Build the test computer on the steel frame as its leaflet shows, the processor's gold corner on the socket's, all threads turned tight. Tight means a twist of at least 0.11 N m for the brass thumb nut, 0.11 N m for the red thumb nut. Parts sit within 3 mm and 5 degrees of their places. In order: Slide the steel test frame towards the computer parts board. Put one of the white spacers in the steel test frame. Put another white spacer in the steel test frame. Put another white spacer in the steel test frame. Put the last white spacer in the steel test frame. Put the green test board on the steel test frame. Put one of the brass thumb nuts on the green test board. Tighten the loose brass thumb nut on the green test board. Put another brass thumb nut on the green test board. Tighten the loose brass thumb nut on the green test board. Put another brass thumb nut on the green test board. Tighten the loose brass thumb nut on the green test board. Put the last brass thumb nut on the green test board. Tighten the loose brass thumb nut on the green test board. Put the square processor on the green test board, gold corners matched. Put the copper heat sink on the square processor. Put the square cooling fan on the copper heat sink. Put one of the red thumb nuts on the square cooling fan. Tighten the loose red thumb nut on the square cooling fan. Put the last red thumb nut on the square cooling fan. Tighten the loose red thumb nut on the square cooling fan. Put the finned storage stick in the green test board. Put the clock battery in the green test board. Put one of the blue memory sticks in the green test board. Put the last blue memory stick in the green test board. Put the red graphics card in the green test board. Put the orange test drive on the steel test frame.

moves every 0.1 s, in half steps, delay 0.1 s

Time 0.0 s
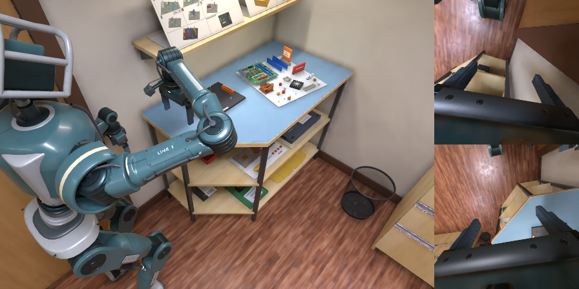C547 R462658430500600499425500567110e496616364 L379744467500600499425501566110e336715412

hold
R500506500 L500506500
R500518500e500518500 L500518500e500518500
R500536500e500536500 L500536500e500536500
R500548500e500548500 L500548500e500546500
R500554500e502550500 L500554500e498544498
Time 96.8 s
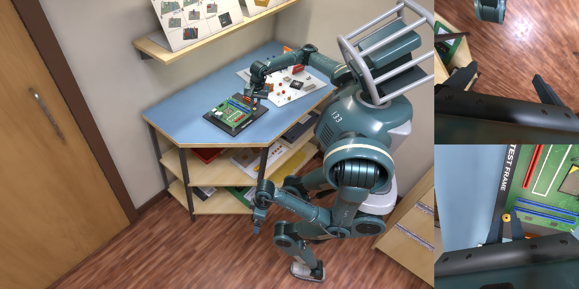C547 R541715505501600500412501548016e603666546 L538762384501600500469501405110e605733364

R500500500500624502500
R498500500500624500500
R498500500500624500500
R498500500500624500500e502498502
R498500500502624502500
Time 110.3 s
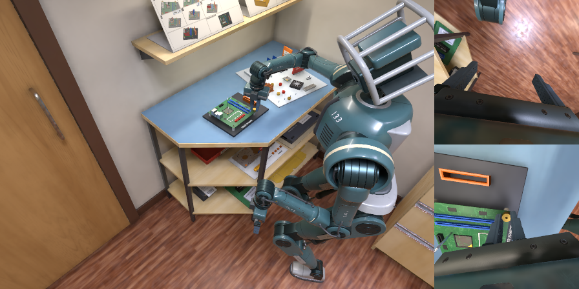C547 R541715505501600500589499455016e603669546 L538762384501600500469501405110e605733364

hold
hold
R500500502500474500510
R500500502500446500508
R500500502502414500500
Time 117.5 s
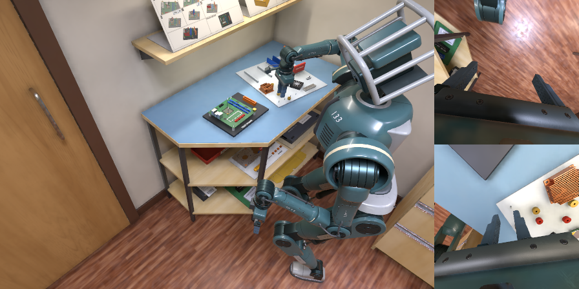C547 R581712531500600500463500593027e654654548 L538762384501600500469501405110e605733364

R558530539500456500500
R538532525500476500500
R519522512
R507510505
R500502502502500498500
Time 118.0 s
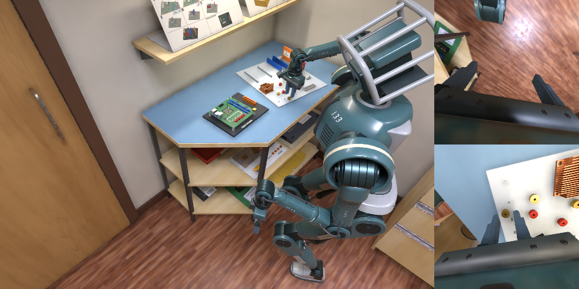C547 R590718536500600499444500583027e664650544 L538762384501600500469501405110e605733364

hold
hold
R502504496
R503510494498502502500
R502514496
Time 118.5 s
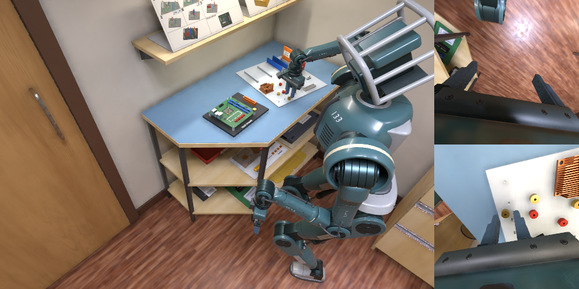C547 R590718536501600500444500583027e663650544 L538762384501600500469501405110e605733364

R500512498500502500500
R500512500
R500512500
hold
hold
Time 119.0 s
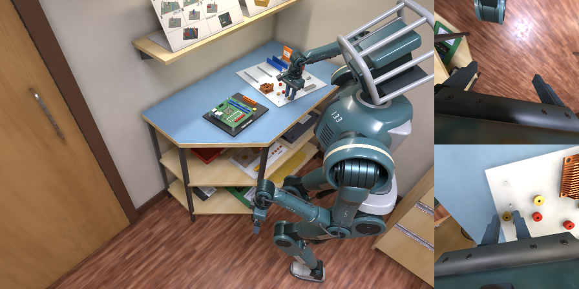C547 R590722536500600500445500584027e663650544 L538762384501600500469501405110e605733364

R500500500
R500500500500500500481
hold
hold
hold
hold
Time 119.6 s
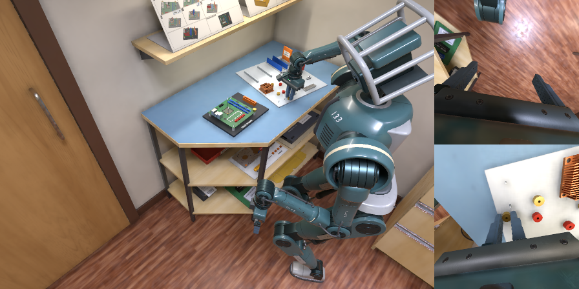C547 R590722536500600500445500584016e663650544 L538762384501600500469501405110e605733364

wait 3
R498482500
R494462499500498500500
R476448498500486500500
R456448498500470500500
R432460498500448500500
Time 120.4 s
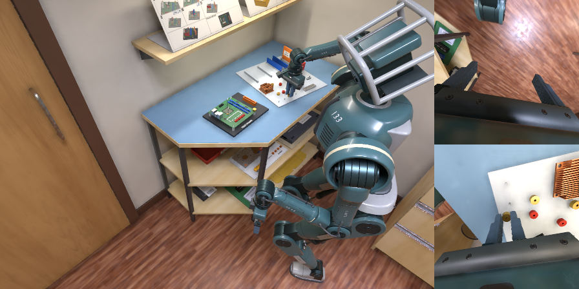C547 R588715535500600500442500581016e662650545 L538762384501600500469501405110e605733364

R415472496500428500500
R407484494500416500500
R403492495500414500500e397530519
R403498495500412500500
R403498495500412502500
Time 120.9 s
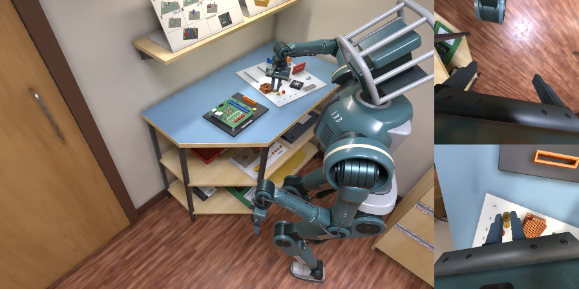C547 R564708534501600499403501525016e634660551 L538762384501600500469500405110e605733364

R403498495500412502500
R401496495500412502500
R403498495502414502500
R403498495502412502500
R403498495500412502500
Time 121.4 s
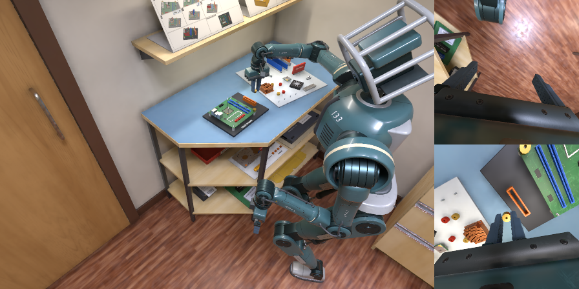C547 R539708533501600499414500449016e609665548 L538762384501600500469500405110e605733364

R407498494500416500500e411492468
R417502495502424502500
R429502496502436502500
R444506499500456502500
R458510498500474500500
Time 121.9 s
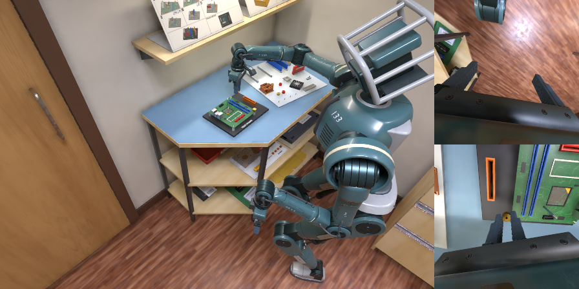C547 R517708532501600500464500407016e590663540 L538762384501600500469500405110e605733364

R478508500500488500500
hold
R500500500500500502500
R500500500
hold
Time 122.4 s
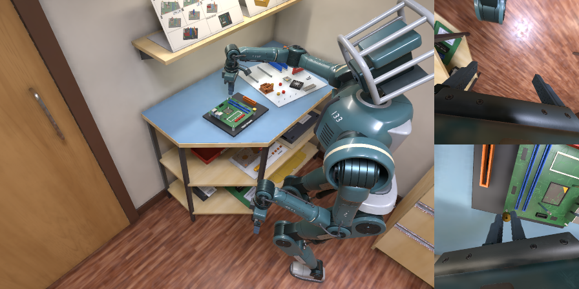C547 R513709531500600500472500404016e588663538 L538762384501600500469501405110e605733364

R500504500
R500508498
R500514498
R500518500
R500520500
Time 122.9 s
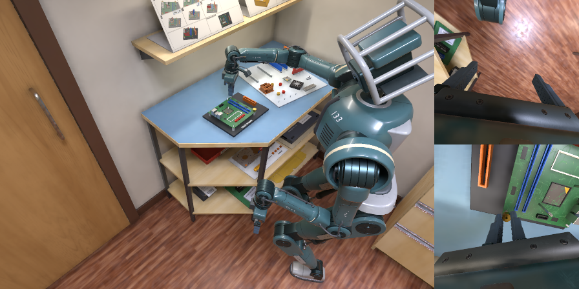C547 R513711531500600500471500404016e588664538 L538762384501600500469501405110e605733364

R500518500500504500500
R500512500500524500500
R500508500500548500500
R498500500500582500500
R498500500500608500500
